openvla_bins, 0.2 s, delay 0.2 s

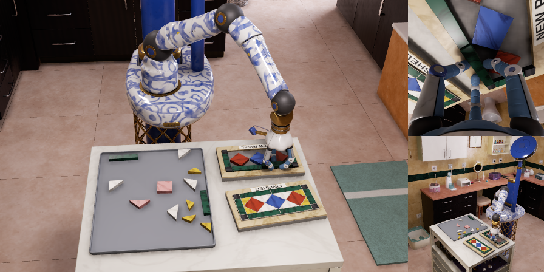R 244 95 1757, 0 79 62, 79 -38 48, 27, tips 0 -21 146, 21 12 147, -18 9 146. Base. Camera 2001, 1 -79 -61

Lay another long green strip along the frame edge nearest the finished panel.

128 128 128 128 128 128 59 128 127 128 128 128 128 126 130 128 128 128 128
